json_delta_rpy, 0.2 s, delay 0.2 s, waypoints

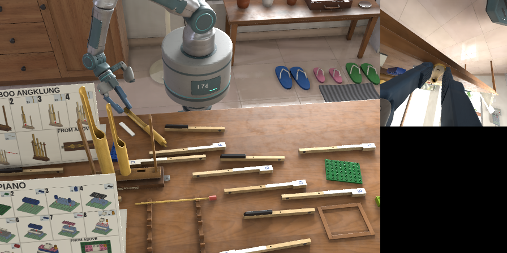R 262 -388 759, 68 39 -62, -45 89 7, 24. Base. Camera 1542 -446 1959, -66 17 -73, 26 96 -1

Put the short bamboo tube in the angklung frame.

{"arm": {"position": {"x": 1.7, "y": 1.4, "z": 16.9}, "rotation": {"roll": 0.6, "pitch": -0.4, "yaw": -0.1}, "grip": 0.00}, "base": {"forward": -0.4, "left": 0.6, "turn_left": 0.0}}
